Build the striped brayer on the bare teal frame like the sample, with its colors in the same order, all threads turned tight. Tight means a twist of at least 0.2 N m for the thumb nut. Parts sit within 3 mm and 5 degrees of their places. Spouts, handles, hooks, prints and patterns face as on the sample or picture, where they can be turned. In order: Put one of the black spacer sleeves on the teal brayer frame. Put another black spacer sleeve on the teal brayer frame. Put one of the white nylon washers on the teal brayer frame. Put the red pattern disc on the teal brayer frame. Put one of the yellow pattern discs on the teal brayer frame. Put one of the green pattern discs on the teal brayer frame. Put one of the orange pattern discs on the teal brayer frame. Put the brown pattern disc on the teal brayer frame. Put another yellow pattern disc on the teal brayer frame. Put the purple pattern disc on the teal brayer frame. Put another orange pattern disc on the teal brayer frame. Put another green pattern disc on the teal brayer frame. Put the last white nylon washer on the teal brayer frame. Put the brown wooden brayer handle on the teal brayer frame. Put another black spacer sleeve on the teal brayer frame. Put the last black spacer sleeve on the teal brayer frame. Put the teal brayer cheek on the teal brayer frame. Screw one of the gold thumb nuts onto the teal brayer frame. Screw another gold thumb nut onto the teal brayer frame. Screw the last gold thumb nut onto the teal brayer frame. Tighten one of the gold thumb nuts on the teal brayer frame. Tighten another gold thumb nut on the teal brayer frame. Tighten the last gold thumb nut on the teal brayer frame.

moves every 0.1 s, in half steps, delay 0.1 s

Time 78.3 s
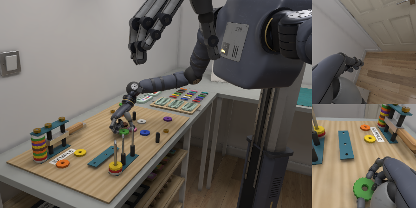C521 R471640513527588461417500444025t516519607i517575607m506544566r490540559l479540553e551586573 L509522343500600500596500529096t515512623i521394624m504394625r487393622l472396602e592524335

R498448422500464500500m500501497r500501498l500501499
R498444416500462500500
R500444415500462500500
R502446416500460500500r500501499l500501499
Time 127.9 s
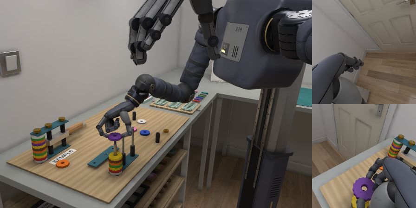C521 R470614448504588453400500491027t517518607i516575607m506545563r490542556l478542551e537598536 L509522343500600500596500529096t515512623i521394624m504394625r487393622l472396602e592524335

hold
R504502499
R503504501
R501506502
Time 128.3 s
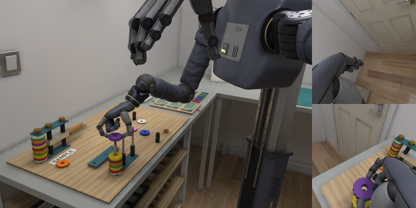C521 R471614448504588453400500491027t517518607i516575607m506545563r490542556l478542551e537598536 L509522343500600500596500529096t515512623i521394624m504394625r487393622l472396602e592524335

R498508501
R500512500
R500512500
R500516500
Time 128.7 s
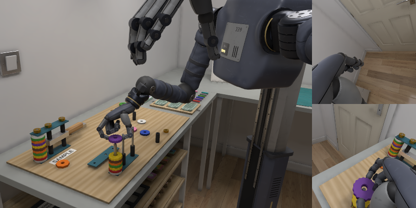C521 R471616448504588453400500491027t517518607i516575607m506545563r490542556l478542551e538599536 L509522343500600500596500529096t515512623i521394624m504394625r487393622l472396602e592524335

R500522500
R502532499
R502538499
R500542500
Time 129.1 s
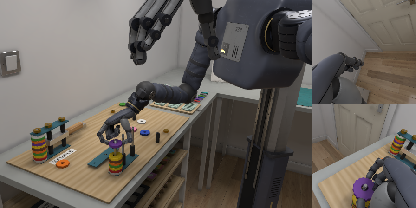C521 R470621448504588453400500491027t516518607i516575607m506545563r490542556l478542551e539599536 L509522343500600500596500529096t515512623i521394624m504394625r487393622l472396602e592524335

R500536500
R501528502
R501520502
R500510500
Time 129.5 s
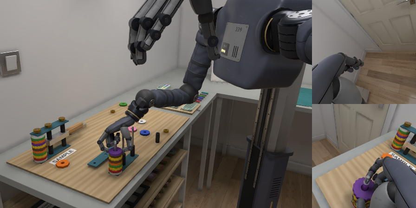C521 R470628448504588453400500491027t517518607i516575607m506545563r490542556l478542551e541599537 L509522343500600500596500529096t515512623i521394624m504394625r487393622l472396602e592524335

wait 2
Rt500506498i501494498r500501500
Rt500502500i500498500
R500500500t500499500i500501500r500499500
Rt499498501i500502500r500499500
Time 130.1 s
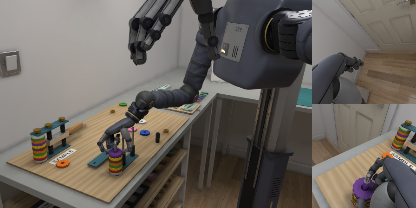C521 R470629448504588453400500491027t516518607i516576607m506545563r490543556l478542551e542599537 L509522343500600500596500529096t515512623i521394624m504394625r487393622l472396602e592524335

Rt499496502i499503501
Rt499496504i499503504
Rt499496504i499504505m500499505r500500503l500499504
Rm500499506r500499503l500499503
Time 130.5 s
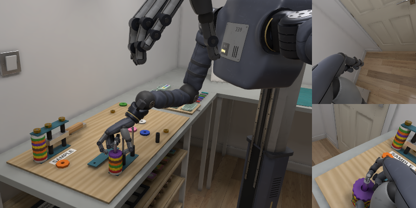C521 R470629448504588453400500491033t516514609i515580609m506545563r490542556l478542551e542599537 L509522343500600500596500529096t515512623i521394624m504394625r487393622l472396602e592524335

Ri500501501m500500506r500499507l501498506
Rm500500506l500499503
R501496502m500500505l500500503
R501482502r499500502l500500502
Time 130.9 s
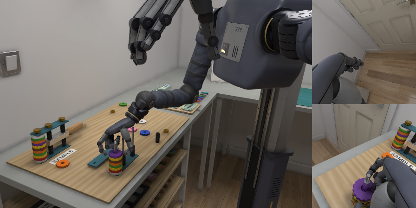C521 R470629448504588453400500491036t515512612i515582613m506544570r491541563l478539557e542599537 L509522343500600500596500529096t515512623i521394624m504394625r487393622l472396602e592524335

R500464500m500500502r499500502
R500440500r500500502e480496498
R498426501l501500501e473494497
R488424502e466490493
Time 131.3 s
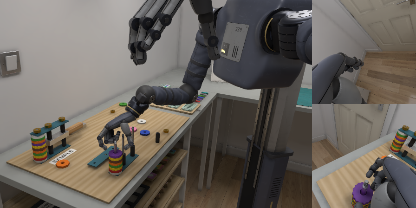C521 R471624448504588453400500492036t515512612i515582613m506544574r490541565l478540558e540599537 L509522343500600500596500529096t515512623i521394624m504394625r487393622l472396602e592524335

R476432504
R456458507
R438488509500498500500
R420520513
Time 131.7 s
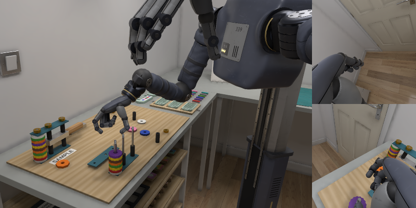C521 R467609449504588453400500491036t515512612i515582613m506544574r490541566l479540559e532597535 L509522343500600500596500529096t515512623i521394624m504394625r487393622l472396602e592524335

R406540516500498500500
R400550516
R398550517501498502500
R400552516
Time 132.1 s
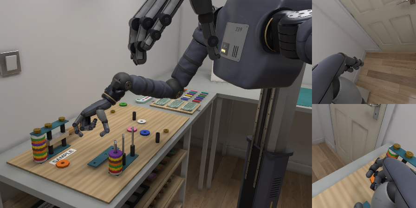C521 R447615452505588453401501490036t515512612i515582613m506544574r490541566l479540559e523593534 L509522343500600500596500529096t515512623i521394624m504394625r487393622l472396602e592524335

R402554517500498500500
R416558515
R436562510
R460564506
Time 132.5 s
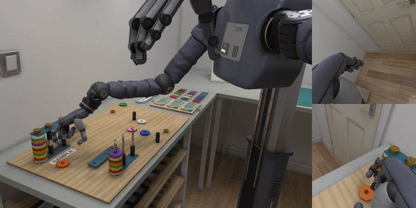C521 R426627456507588453401501488036t515512612i515582613m506544574r490541566l479540559e512587530 L509522343500600500596500529096t515512623i521394624m504394625r487393622l472396602e592524335

R478560504
R492550501501500502500
R497536499
R500520500
